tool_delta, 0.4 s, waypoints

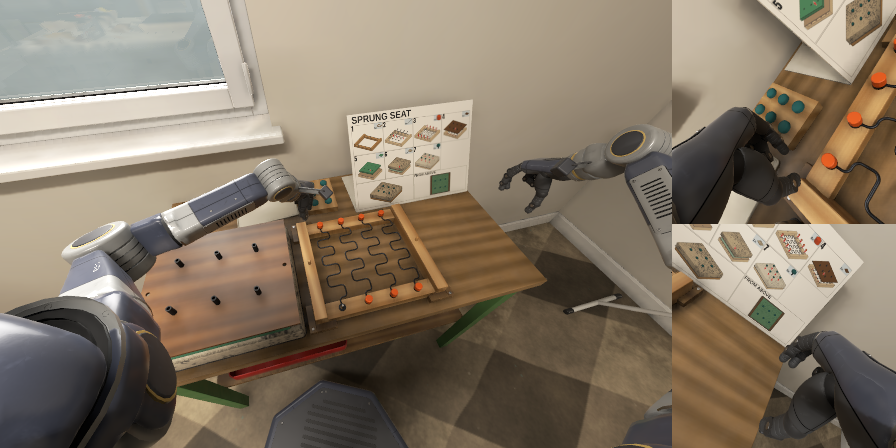R 467 440 462, 0 100 0, -25 0 97, 72, tips 15 3 125, 23 90 126, 6 91 126, -10 40 66, -21 39 60. L -86 537 499, 0 100 -1, -23 0 -97, 14, tips 15 -26 124, 15 -67 125, 7 -44 74, -9 -40 66, -21 -39 60. Base. Head 11 50. Camera 611, 0 77 64, 100 0 0

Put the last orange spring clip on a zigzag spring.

R500500500500500500501t500500500i500500500m500500500r500500499l500500500 L392395524501500470501t500500500i500500500m500500500l500500500 B500500500
